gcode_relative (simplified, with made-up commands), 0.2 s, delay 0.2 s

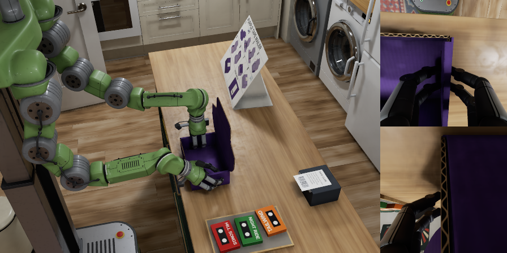R 606 -177 903, 77 3 -64, -4 100 0, 8, tips 19 -10 145, 18 14 143, -18 13 145, -18 -11 145. L 575 50 896, -1 7 -100, -1 100 7, 8, tips 18 13 143, 18 -11 143, -18 -12 143, -18 12 143. Base. Camera 367 -1218 2112, 11 75 -66, 98 -19 -5

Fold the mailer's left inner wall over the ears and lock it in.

T1 G91 G1 X0.0 Y0.1 Z0.5 A0.0 B0.0 C0.0 S35.6
T1 M100 (thumb) 0.0 -5.5 0.5
T1 M100 (index) 0.0 9.5 1.8
T1 M100 (middle) 0.0 7.5 0.3
T1 M100 (ring) 0.0 -5.0 0.5
T2 G91 G1 X0.1 Y-0.3 Z-0.2 A0.0 B0.0 C0.0 S30.9
T2 M100 (thumb) 0.0 4.8 2.0
T2 M100 (index) 0.0 -9.3 2.5
T2 M100 (middle) 0.0 -6.5 2.0
T2 M100 (ring) 0.0 6.0 2.0
